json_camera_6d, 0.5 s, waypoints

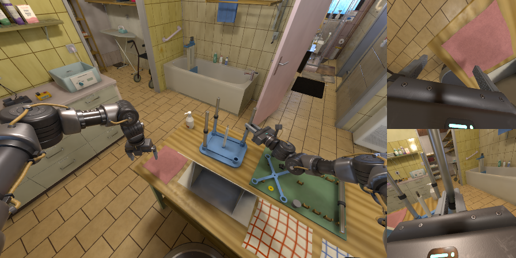R 302 -24 786, -54 -60 59, 84 -39 38, 16. L -252 145 736, 0 71 70, 100 -3 3, 110. Base. Camera 730, 0 -71 -71
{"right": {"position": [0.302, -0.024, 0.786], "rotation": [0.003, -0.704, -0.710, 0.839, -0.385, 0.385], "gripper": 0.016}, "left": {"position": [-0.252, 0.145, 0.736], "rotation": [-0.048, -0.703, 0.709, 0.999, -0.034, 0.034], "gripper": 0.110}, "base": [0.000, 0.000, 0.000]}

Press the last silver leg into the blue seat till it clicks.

{"right": {"position": [0.301, -0.021, 0.787], "rotation": [0.007, -0.705, -0.709, 0.839, -0.382, 0.388], "gripper": 0.036}, "left": {"position": [-0.252, 0.146, 0.736], "rotation": [-0.048, -0.704, 0.709, 0.999, -0.034, 0.034], "gripper": 0.110}, "base": [0.000, 0.000, 0.000]}
